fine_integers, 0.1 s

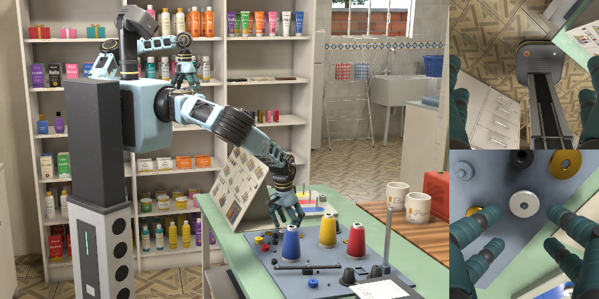R 288 -496 41, 17 -1 -98, 10 99 0, 41, tips 19 -29 131, 19 28 131, -19 28 131, -19 -28 131. L 472 146 417, 0 0 -100, 0 -100 0, 112, tips 19 66 131, 19 -66 131, -19 -66 131, -19 66 131. Base. Camera -1008 -1306 672, 75 62 -24, 64 -77 -1
28848,-49581,4069,1525,29637,-83,4051,1853,-2857,13098,1857,2814,13123,-1857,2815,13094,-1857,-2829,13090,47223,14609,41728,-31405,-3,23,11170,1856,6611,13104,1857,-6607,13105,-1857,-6607,13105,-1857,6614,13101,0,0,0

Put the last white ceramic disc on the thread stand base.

28816,-49595,3026,1534,29634,-93,4079,1853,-2811,13097,1857,2845,13123,-1857,2824,13088,-1857,-2836,13084,47199,14633,41727,-31405,-2,19,11170,1856,6610,13104,1857,-6607,13105,-1857,-6607,13105,-1857,6614,13101,5,1,1
